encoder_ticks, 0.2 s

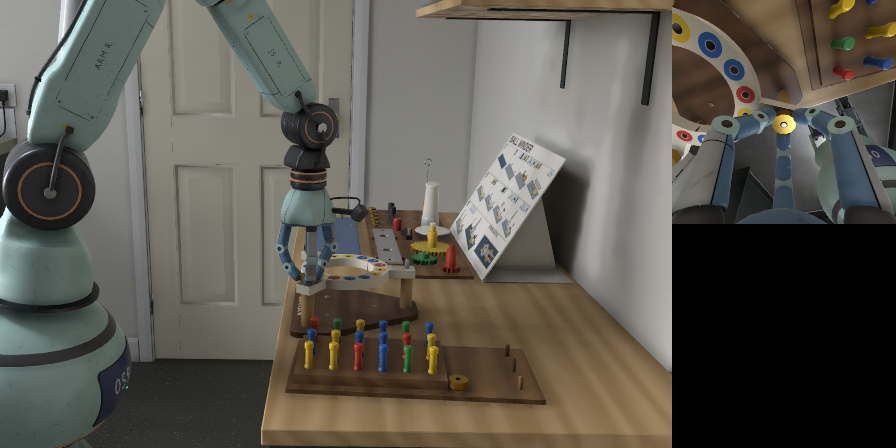R joints -22 12 126 -6 34 168, 333 139 105, 0 0 -100, -78 -62 0, 22, tips 0 -19 147, 16 10 146, -17 9 147. Torso joints 243. Base. Camera 350 -990 485, 2 97 -25, 100 -2 2
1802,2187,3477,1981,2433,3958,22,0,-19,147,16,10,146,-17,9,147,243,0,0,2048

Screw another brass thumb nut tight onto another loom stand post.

1800,2182,3477,1975,2435,3830,26,0,-22,147,20,12,146,-19,10,147,244,0,0,2048
